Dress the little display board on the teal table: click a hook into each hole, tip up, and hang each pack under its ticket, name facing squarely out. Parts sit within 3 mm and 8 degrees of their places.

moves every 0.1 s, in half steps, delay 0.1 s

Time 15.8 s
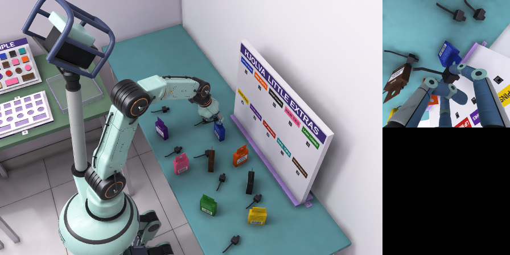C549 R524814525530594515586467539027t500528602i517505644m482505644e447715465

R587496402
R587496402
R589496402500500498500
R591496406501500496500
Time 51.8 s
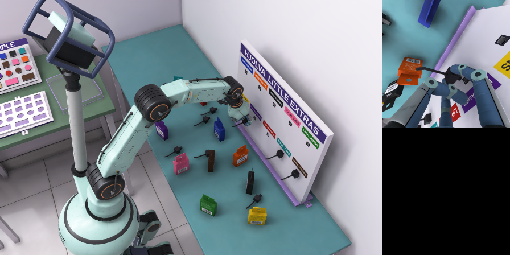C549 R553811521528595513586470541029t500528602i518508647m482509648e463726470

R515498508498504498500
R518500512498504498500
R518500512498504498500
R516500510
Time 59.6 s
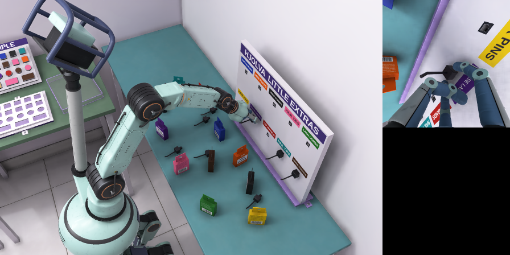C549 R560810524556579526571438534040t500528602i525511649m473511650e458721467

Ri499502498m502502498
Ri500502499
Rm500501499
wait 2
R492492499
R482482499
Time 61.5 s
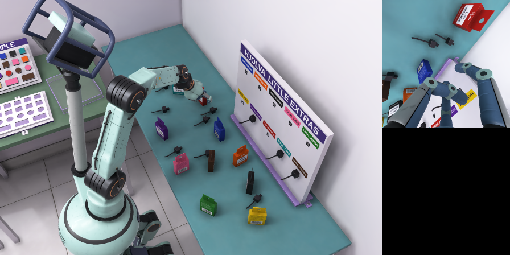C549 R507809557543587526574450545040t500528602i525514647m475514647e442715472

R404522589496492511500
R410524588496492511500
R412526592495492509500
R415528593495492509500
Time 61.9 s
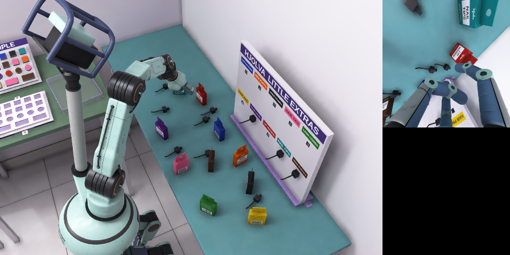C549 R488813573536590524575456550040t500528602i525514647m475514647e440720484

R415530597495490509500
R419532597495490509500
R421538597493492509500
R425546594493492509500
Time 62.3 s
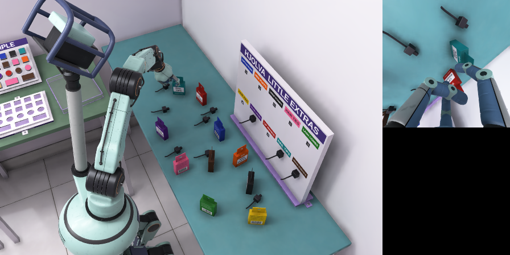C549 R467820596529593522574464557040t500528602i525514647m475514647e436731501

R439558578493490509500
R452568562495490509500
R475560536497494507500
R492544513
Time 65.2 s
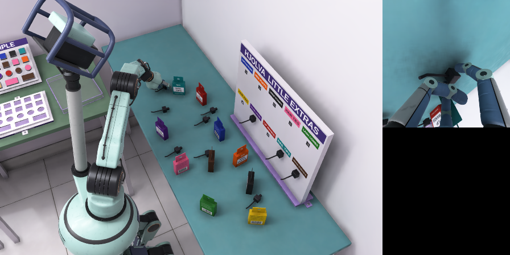C549 R456849618539585535563447556040t500528602i525514647m475514647e429751520

hold
Ri492496500m508496500
hold
hold
Ri496498499m504498499
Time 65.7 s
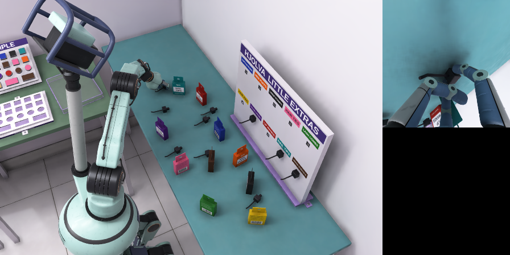C549 R456849618539585535564447556032t500528602i519511647m481511647e429751520

Ri494497498m506497498
Ri492496497m508497497
Ri490495497m510496497
Ri488495496m511497496
Ri487496495m512497496
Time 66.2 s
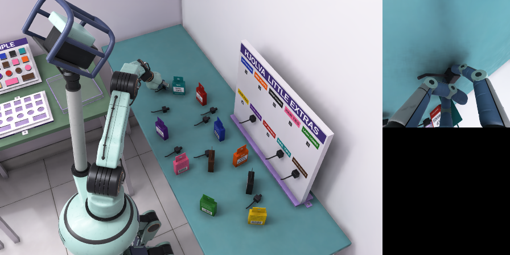C549 R456849618539585535563447556030t500528602i518509647m482509647e429751520

Ri486498494m514498495
hold
hold
R498492500
R498482498
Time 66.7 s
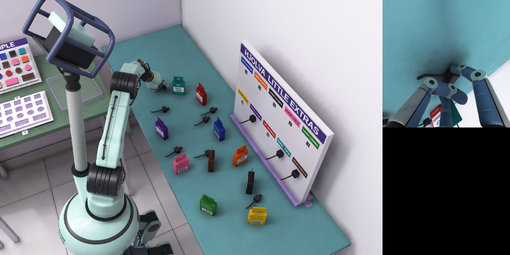C549 R456849618539585535563447556029t500528602i518508647m482509647e429751520

R495466497
R495450495
R498422484
R502398471
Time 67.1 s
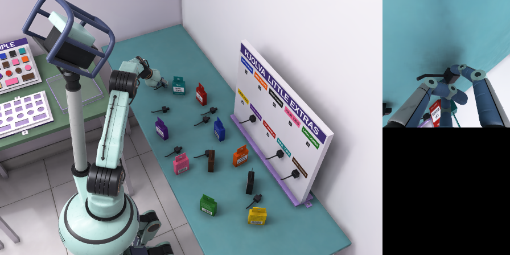C549 R455842617539585535563447556029t500528602i518508647m482509647e429747518

R513394450
R526400431500502500500
R540412417500504500500
R549422408498504500500
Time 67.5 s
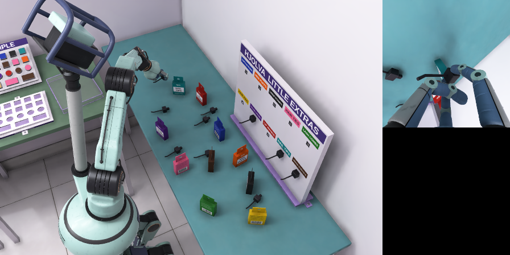C549 R457823609539585536563447556029t500528602i518508647m482509647e430732505

R554430401498504500500
R558436398498506500500
R559442396
R561446396498504500500
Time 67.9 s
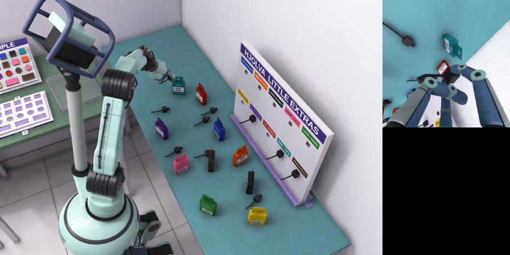C549 R469805587540585534565447554029t500528602i518508647m482509647e433718484

R563448396500506498500
R565450395
R568454397498506500500
R570458399
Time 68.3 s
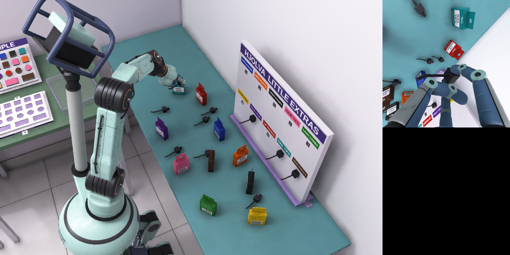C549 R482793564542584534566446552029t500528602i518508647m482509647e433710464

R572460398498504500500
R572460398498506500500
R576462398498506498500
R578466400500506498500
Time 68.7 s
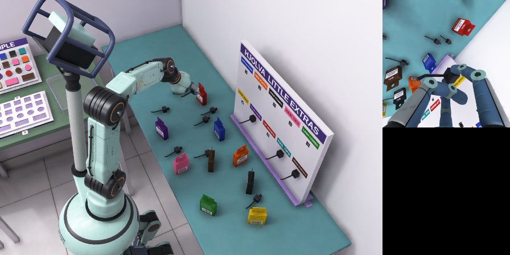C549 R498784542542585532568447550029t500528602i518508647m482509647e428707449

R580468401
R582470401498506500500
R583472403
R587476402498506498500
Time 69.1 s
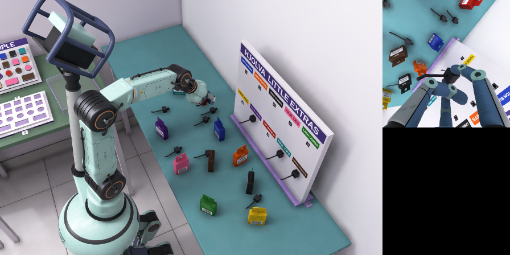C549 R515777520543585531570447548029t500528602i518508647m482509647e423706444

R589478404
R589480406498506498500
R590482408
R593484407500506500500
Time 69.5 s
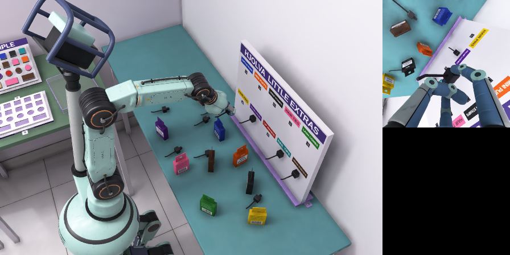C549 R531772501544585529571447546029t500528602i518508647m482509647e425706447

R595484407500506500500
R596486409498506498500
R598488409498506498500
R596488411500506498500
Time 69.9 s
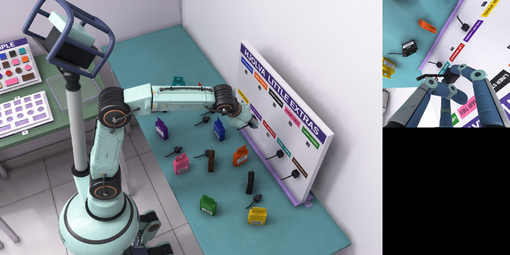C549 R554768478545585527573447543029t500528602i518508647m482509647e439709450

R598490411500506498500
R599490415500506498500
R596492421500506498500
R589492430500508498500
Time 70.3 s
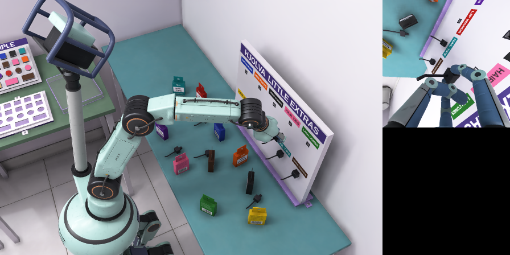C549 R574766459546585526575447540029t500528602i518508647m482509647e458717446

R566494456498508498500
R544496481
R522498497500502498500
hold
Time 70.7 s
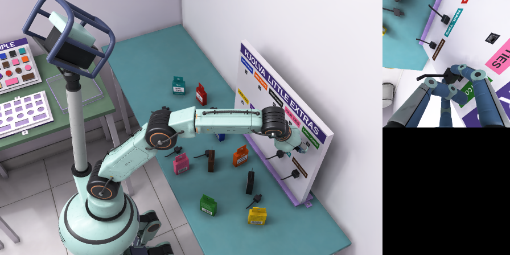C549 R589765448547585523576448538029t500528602i518508647m482509647e474728442

hold
hold
hold
R504500501498506500500
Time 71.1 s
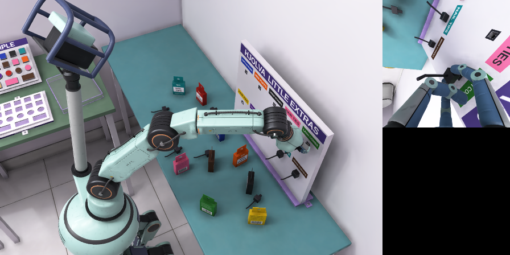C549 R590765448548585523576447537029t500528602i518508647m482509647e475729442

R507502505498510500500
R511502506
R513502506
R513500504
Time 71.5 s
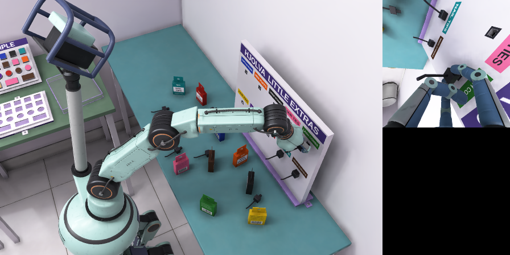C549 R591765449549585520578448534029t500528602i518508647m482509647e476730443

R511500504
R507500503
hold
hold
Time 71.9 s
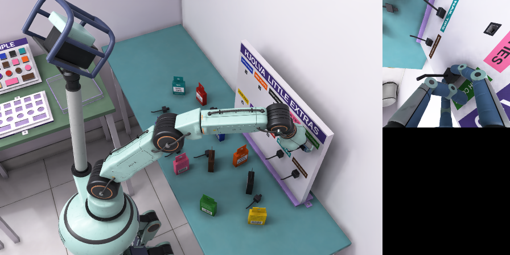C549 R594765450548585520578448534029t500528602i518508647m482509647e478732443

hold
R502500502503500492500
R503502504506500485500
R502500502506500487500
R504500501504500489500
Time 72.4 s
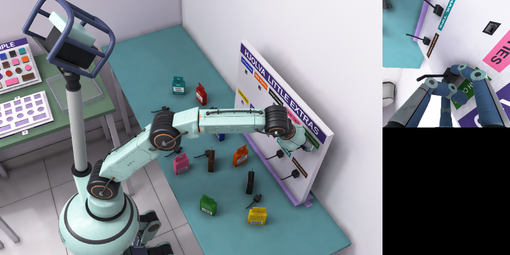C549 R594765450552583521576444533029t500528602i517508647m482509647e475729443

R505502503i499502500m504502499
Ri498504500m505503498
R502500502i497506500m507504497
Ri495506499m509505496
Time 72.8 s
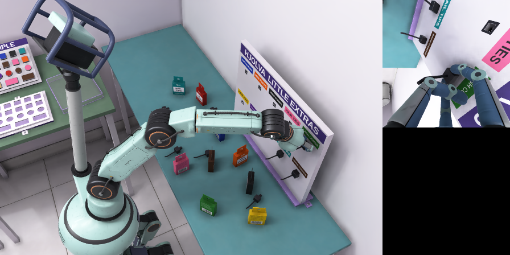C549 R595765451557579523572438532030t500528602i518508647m481508647e473727443

Ri505508500m500507498
Ri507509499m495508499
Ri507508499m491509500
Ri507502500m488507502
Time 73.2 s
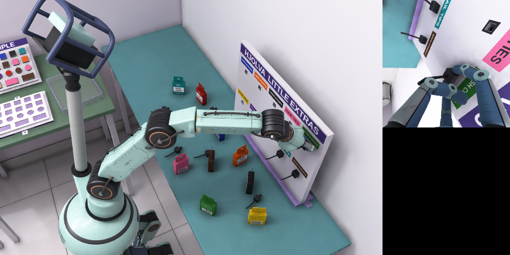C549 R595765451557579523572438532036t500528602i521515647m480513645e473727443

Ri507498501m496499502
Ri506495503m501493502
Ri501495502m504489502
Ri497499500m505493500
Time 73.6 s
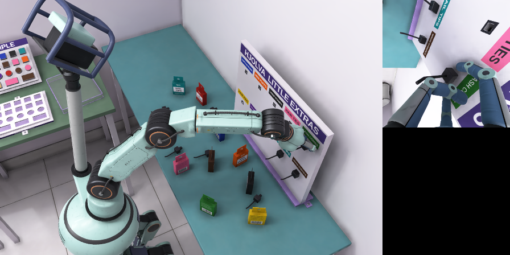C549 R595765451557579523572438532045t500528602i528515646m472517647e473727443

Ri495501499m503500499
Ri496502499m501504499
Rm499505499
hold
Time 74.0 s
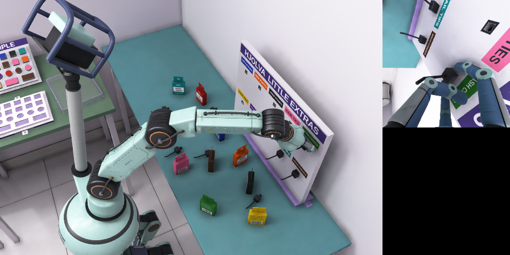C549 R595765451557579523572438532039t500528602i526513647m477511647e473727443

hold
R493498495503498495500
R487494492505496491500
R484492490507496491500
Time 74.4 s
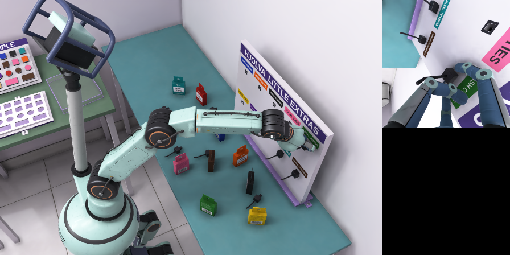C549 R595765451557579524572438532040t500528602i525514647m476514647e472726443

R487492492507494491500
R493496495
R496498499
hold
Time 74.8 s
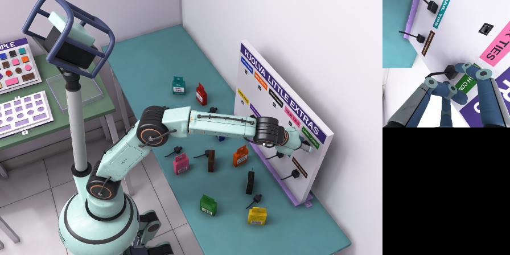C549 R592764449561573529566432532040t500528602i525514647m476514647e467723442

R500500500
Ri492496500m509495500
Ri492496502m508496502
Ri492496501m508496501
